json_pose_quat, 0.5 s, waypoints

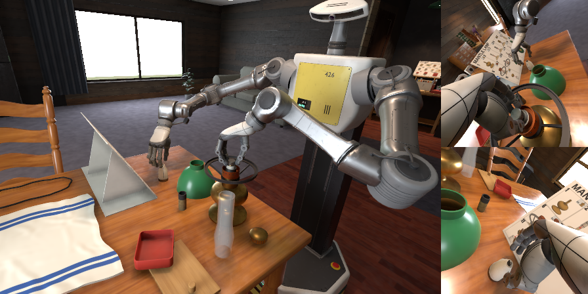R 635 -353 847, 0 0 -100, 79 61 -1, 46, tips 14 22 134, 25 83 135, 7 84 135, -11 83 132. L 543 -9 975, 1 0 -100, -56 83 0, 21, tips 15 -32 134, 25 -69 136, 6 -69 136, -11 -63 132. Base. Camera 1005 504 1317, -57 -72 -40, -79 61 5
{"right": {"position": [0.635, -0.353, 0.847], "rotation": [0.001, -0.443, -0.896, 0.002], "gripper": 0.046, "thumb": [0.014, 0.022, 0.134], "index": [0.025, 0.083, 0.135], "middle": [0.007, 0.084, 0.135], "ring": [-0.011, 0.083, 0.132]}, "left": {"position": [0.543, -0.009, 0.975], "rotation": [0.004, -0.292, 0.956, 0.001], "gripper": 0.021, "thumb": [0.015, -0.032, 0.134], "index": [0.025, -0.069, 0.136], "middle": [0.006, -0.069, 0.136], "ring": [-0.011, -0.063, 0.132]}, "base": [0.000, 0.000, 0.000]}

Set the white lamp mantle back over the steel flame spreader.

{"right": {"position": [0.635, -0.353, 0.797], "rotation": [-0.001, -0.443, -0.897, 0.000], "gripper": 0.045, "thumb": [0.014, 0.021, 0.134], "index": [0.025, 0.080, 0.135], "middle": [0.007, 0.083, 0.135], "ring": [-0.011, 0.081, 0.132]}, "left": {"position": [0.543, -0.009, 0.988], "rotation": [0.003, -0.292, 0.956, 0.001], "gripper": 0.027, "thumb": [0.015, -0.030, 0.134], "index": [0.025, -0.071, 0.135], "middle": [0.006, -0.072, 0.135], "ring": [-0.011, -0.068, 0.132]}}
